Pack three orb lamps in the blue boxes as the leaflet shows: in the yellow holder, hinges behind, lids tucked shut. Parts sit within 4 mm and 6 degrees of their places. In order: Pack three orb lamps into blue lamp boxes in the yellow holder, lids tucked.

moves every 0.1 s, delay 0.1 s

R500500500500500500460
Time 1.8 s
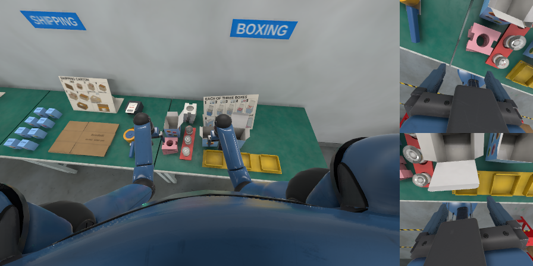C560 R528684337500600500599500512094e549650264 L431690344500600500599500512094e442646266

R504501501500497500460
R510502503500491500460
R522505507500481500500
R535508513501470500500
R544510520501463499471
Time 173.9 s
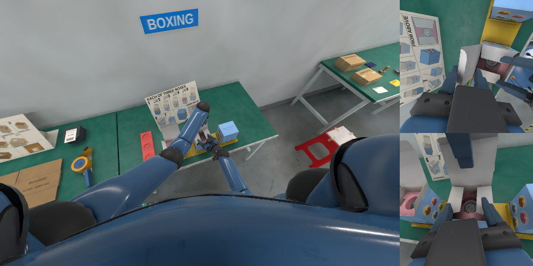C560 R507706359455550574586500552070e555651244 L501691378492597523532524408042e471629292

R501499499 L512505466491500497500
R503497493 L509508475494500498500
R509495486 L506507483496500499500
R523493482 L503504491
R536492482
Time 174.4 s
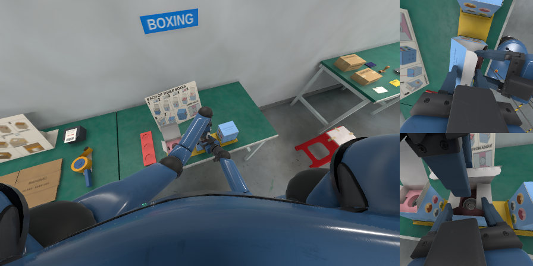C560 R509705356455550574586500552070e556650240 L506693362497600509532509406042e471633286

R548492494 L500499499
R555492508 L500500499500500500523
R556492514 L501505497
R552493515 L502510495501500500500
R539495511 L503514491503500501500
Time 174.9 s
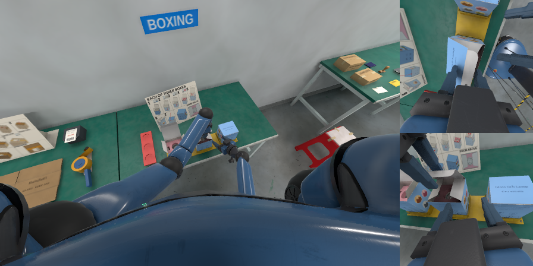C560 R535701355455550574585500552070e550650236 L507694361497600509532509406042e471634286

R525496507 L504516488504500502500
R512498503 L504514488503500501500
L503510490502500500500
L501505495
R500500500
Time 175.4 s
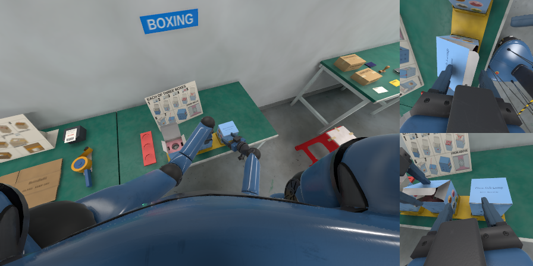C560 R547699358455550574585500552070e549650241 L509702355495599514532514406065e470638279

hold
hold
hold
hold
L500505500501500501500
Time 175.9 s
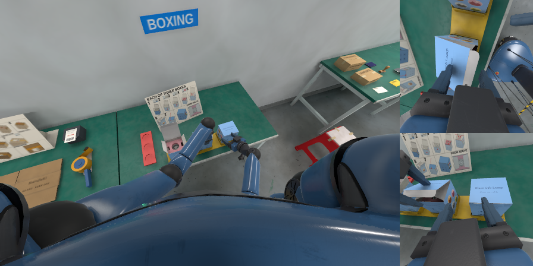C560 R547699358455550574586500552070e549650241 L509702355495599514532515406065e470638279

L499510500502500501500
L499511501
L499509503501500500500
L498505504
L498502505500500500500
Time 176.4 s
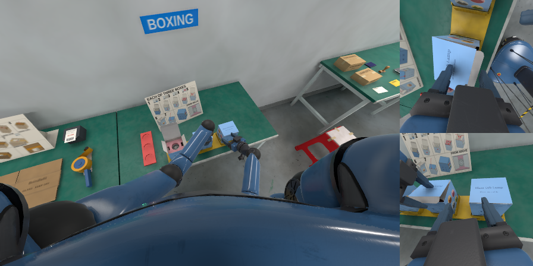C560 R547699358455550574586500552070e549650241 L508707356494599516532517407065e470638279

L498500505
L499499505
L498499506502500501500
L498499506503500501500
L498500506
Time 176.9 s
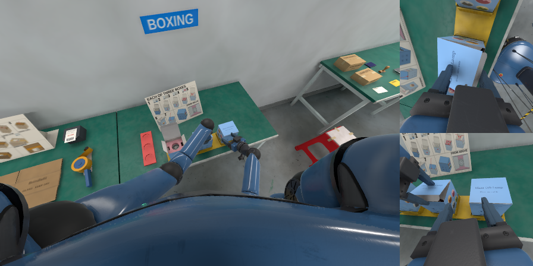C560 R547699358455550574586500552070e549650241 L507707359494598518532519407065e471636281

L498500505500500500500
L499500503497500499500
L500500502495500498500
L499501501494500498500
L499503500493500498500
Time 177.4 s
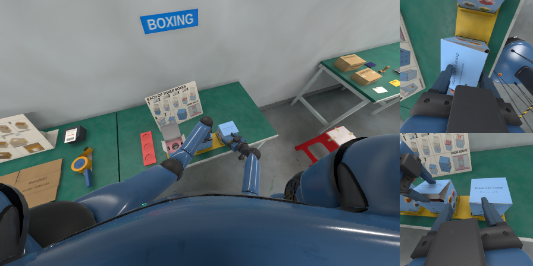C560 R547699358455550574586500552070e549650241 L507707361495599515532515407065e471634284

L500502499494500498500
L501501499495500498500
L501501499497500499500
L500501498498500499500
L501501496498500499500
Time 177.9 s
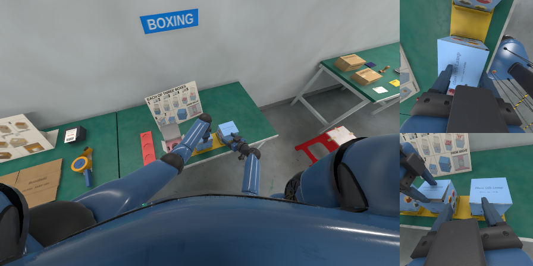C560 R547699358455550574586500552070e549650241 L507708361498600505533505406065e472631289

L501501495498500499500
L503500491498500500500
L505500485498500500500
L507500481
L507501480499500500500
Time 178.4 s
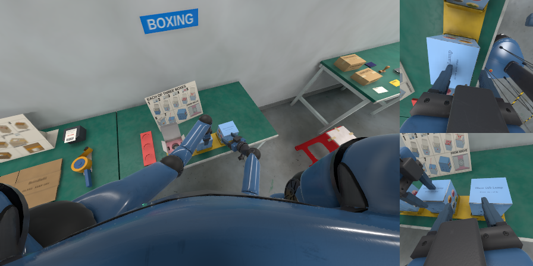C560 R547699358455550574586500552070e549650241 L509708355499600501533501405065e472632287

L506503483
L504504487
L502503493
hold
L500503498
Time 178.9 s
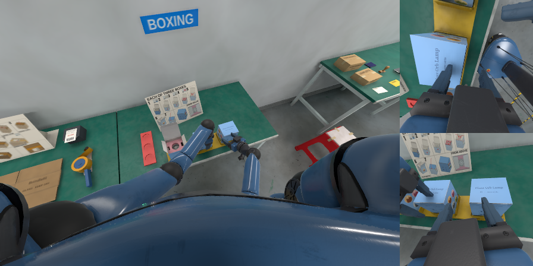C560 R547699358455550574586500552070e549650241 L511709349499600501533502406065e471636281

hold
hold
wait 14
L500500498
L500497498
L500494499
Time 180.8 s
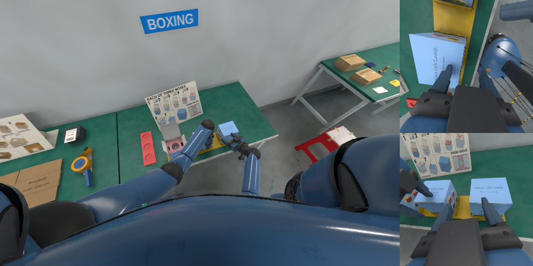C560 R547699358455550574586500552070e549650241 L511709348499600501533501405065e471637280

L500492500
hold
hold
hold
hold
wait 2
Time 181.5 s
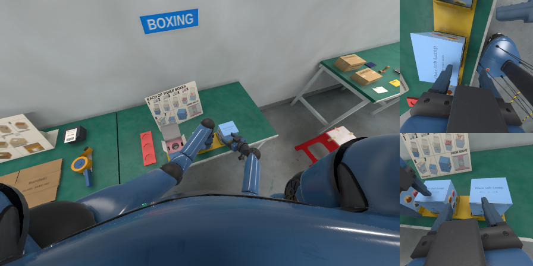C560 R547699358455550574586500552070e549650241 L511707348499600500533500405065e471637280

L499499501
hold
L500500500
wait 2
R493500498 L499492500
R485500496 L497483500500500499460
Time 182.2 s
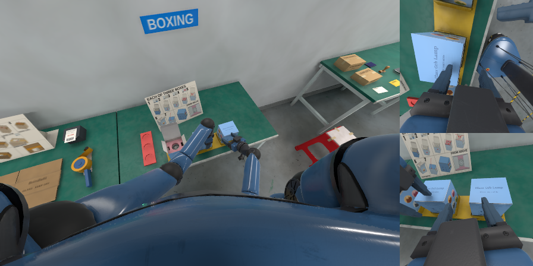C560 R547699358455550574586500552070e549650241 L511707349499600500533500405065e471637281

R472499493 L487473502499499499460
R460499489499500500500 L476466504498499500460
R453499486 L464467506498499499500
R450499484 L454473506497499499500
R449499483 L449480504497499500460
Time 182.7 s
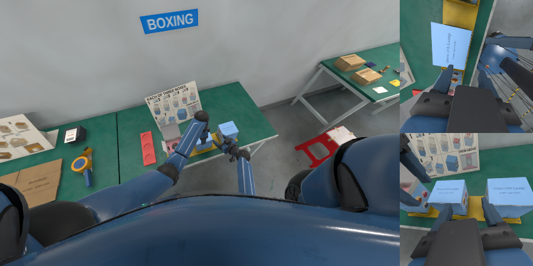C560 R533699354455551573586501552070e551649233 L503693350500600499534499406061e465639280

R450499483 L447486500
R453499485 L449494496498500501500
R456499485 L452499494
R457499485 L453502492
R457498485 L454505491501500501500
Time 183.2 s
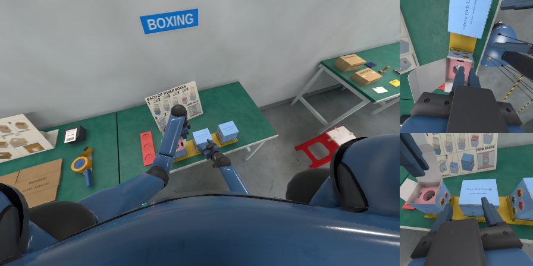C560 R503699345456551574586500552070e562648231 L473685350501600495535495406013e455642277

R457498485501500500500 L453507491
R457498486 L450508491501501501500
R461499487 L448510491502501501500
R471499491500500501500 L449513494503501501500
R483500494 L456513497
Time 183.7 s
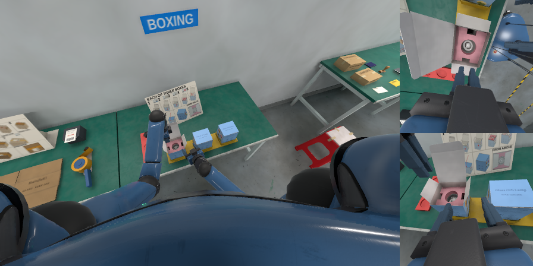C560 R480698337456550574586499552070e564650241 L446689345500600497534497406013e446646268

R493500497 L470510499501501501500
L483506500
L493502500501500500500
hold
hold
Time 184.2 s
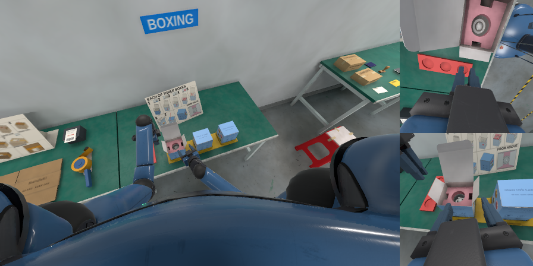C560 R476698336455550574586500552070e563650243 L431694344500600500533500405013e442647266

L500500500
hold
hold
hold
R498501505 L501506500
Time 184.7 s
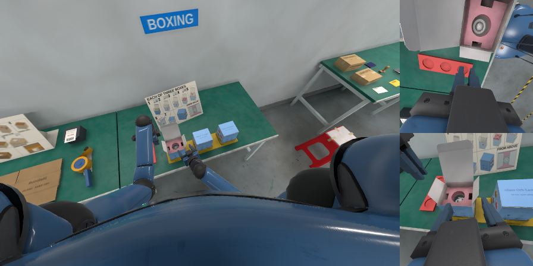C560 R476698336455550574586500552070e563650243 L431694345500600500533500406013e442647266

R496503512 L501513501
R493506521 L503521501
R490508526 L506526503
R491506523 L515520506
R494504515 L523509509500500501500
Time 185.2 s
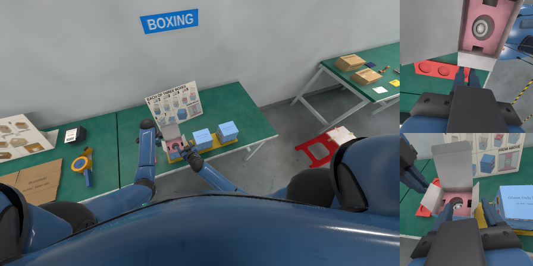C560 R472701345455550574586500552070e556651248 L434704346500600500533500406013e442647266

R493503505 L526505509
R489501497 L525506507
R483500492 L519505505
R479502490 L513504504
R479504491 L506503502
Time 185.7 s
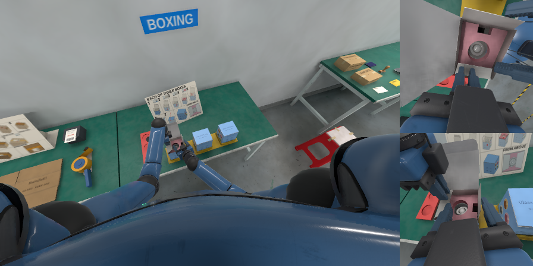C560 R466702346455550574586500552070e551651253 L445707350499600500533500405013e445645270

R481506492 L502500501
R488508494 L501493501
R495509496 L502484502501500500529
R499506498 L505471506504500501500
L507460512508500503500
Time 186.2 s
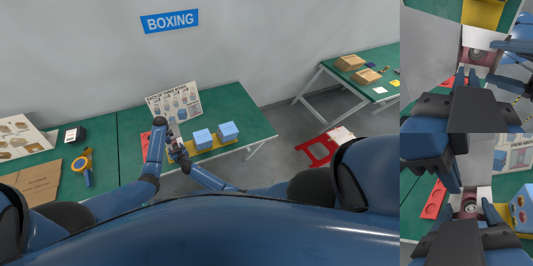C560 R459706343455550574586500551070e547651255 L448703351499600501533502406013e446645270

L508454519512500504500
L506454525514500505500
L501462534514500505500
L497475540514500505500
L496497533510500503500
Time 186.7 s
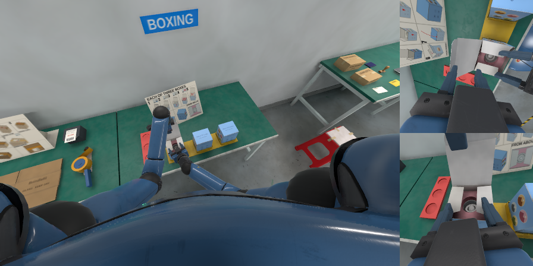C560 R459706343455550574586500552070e547651256 L450680365491596525532527409042e448644273

L496514520505500502500
L499516503
L504510489501500500500
L505506484
L505504485
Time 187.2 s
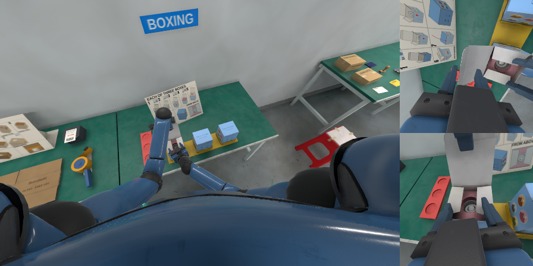C560 R459706342455550574586500552070e547651255 L450685369488594532531534411042e449644273

L504505488
L503506491
L502504495
hold
hold
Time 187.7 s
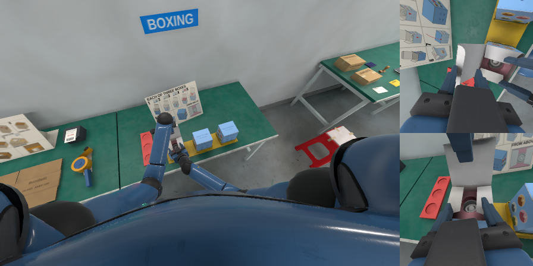C560 R459706343455550574586500552070e547651255 L452687364488594532531534411042e449646267

hold
hold
L498499506
L496499512
L495504513
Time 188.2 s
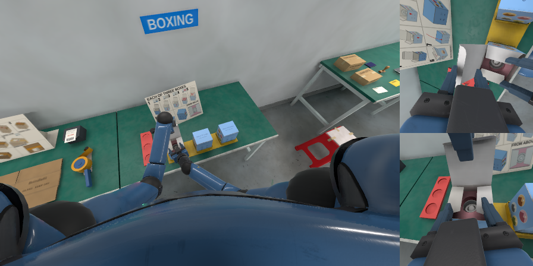C560 R459706343455550574586500552070e547651256 L451687366488594532531534411042e449646269

L497509508
L502509495497500499500
L507506480493500498500
L511502467489500496500
L513501460487500495500
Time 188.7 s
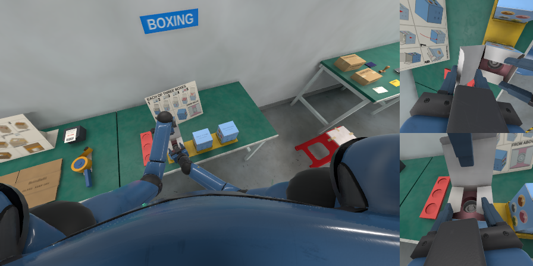C560 R459706343455550574586500552070e547651255 L452691363491596525532527409042e449645270

L513502462489500496500
R500499499 L512505467491500497500
R503497493 L509508475494500498500
R509495486 L506507484496500499500
R523494481 L503504491
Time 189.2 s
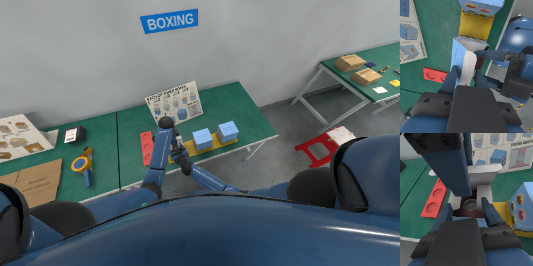C560 R460705340455550574586500552070e548651254 L458693346496600509533510406042e449647263

R537493482
R550492494
R555491508 L501500500500500500523
R553492513 L501504498
R548493513 L501507495501500500500
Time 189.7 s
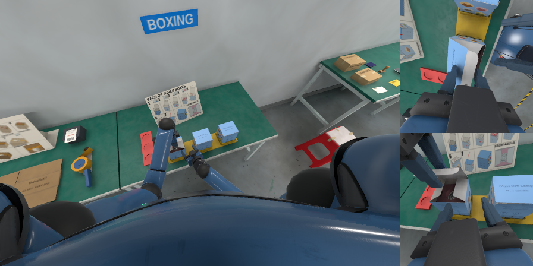C560 R483701337455550574585500552070e563650242 L458694345497600508533509406042e449648262

R538494510 L502512491502500501500
R527495507 L503516488504500501500
R515497504 L504515488504500501500
L503511490
L502507495501500500500
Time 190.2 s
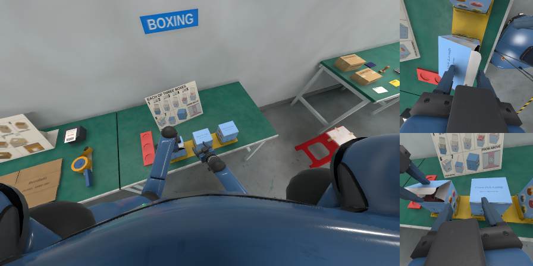C560 R499699341455550574586500552070e565648232 L460701339495599513533514407061e448650254

hold
hold
hold
hold
L500504500500501500500
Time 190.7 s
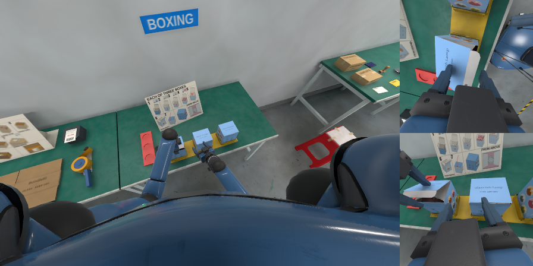C560 R499699341455550574586500552070e565648231 L461702338495599513533514407065e448650252

L500509500
L499510500501500500500
L499509501
L499506503
L499502505
